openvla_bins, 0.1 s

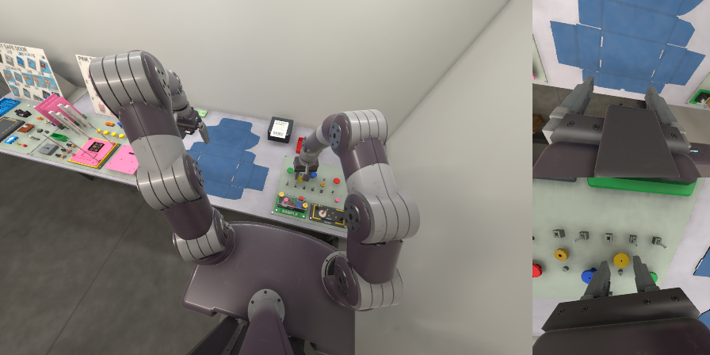R 165 -7 830, -1 50 87, -100 1 -1, 42. L -288 -162 714, 0 50 87, 97 21 -12, 94. Base. Camera 753, 0 -50 -87

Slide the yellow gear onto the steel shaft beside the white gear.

128 130 131 128 129 127 113 128 128 128 128 128 128 255 128 128 128
